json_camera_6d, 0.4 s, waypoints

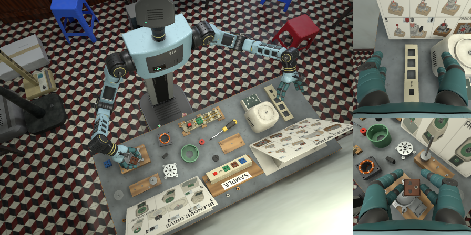R -214 223 1092, 62 49 61, -37 87 -32, 33, tips 19 -25 131, 19 25 131, -19 25 132, -19 -26 132. L 640 -136 1200, 27 83 49, -92 37 -13, 112, tips 19 66 131, 19 -66 131, -19 -66 131, -19 66 131. Base. Camera 2043, -1 -34 -94
{"right": {"position": [-0.214, 0.223, 1.092], "rotation": [0.689, 0.025, -0.724, -0.367, 0.874, -0.319], "gripper": 0.033, "thumb": [0.019, -0.025, 0.131], "index": [0.019, 0.025, 0.131], "middle": [-0.019, 0.025, 0.132], "ring": [-0.019, -0.026, 0.132]}, "left": {"position": [0.640, -0.136, 1.200], "rotation": [0.287, 0.412, -0.865, -0.920, 0.370, -0.129], "gripper": 0.112, "thumb": [0.019, 0.066, 0.131], "index": [0.019, -0.066, 0.131], "middle": [-0.019, -0.066, 0.131], "ring": [-0.019, 0.066, 0.131]}, "base": [0.000, 0.000, 0.000]}

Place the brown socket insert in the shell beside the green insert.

{"right": {"position": [-0.109, 0.161, 1.111], "rotation": [0.721, -0.100, -0.685, -0.193, 0.921, -0.337], "gripper": 0.034, "thumb": [0.019, -0.025, 0.131], "index": [0.019, 0.025, 0.131], "middle": [-0.019, 0.021, 0.131], "ring": [-0.019, -0.020, 0.130]}, "left": {"position": [0.641, -0.136, 1.200], "rotation": [0.288, 0.412, -0.865, -0.920, 0.369, -0.131], "gripper": 0.112, "thumb": [0.019, 0.066, 0.131], "index": [0.019, -0.066, 0.131], "middle": [-0.019, -0.066, 0.131], "ring": [-0.019, 0.066, 0.131]}, "base": [0.000, 0.000, 0.000]}
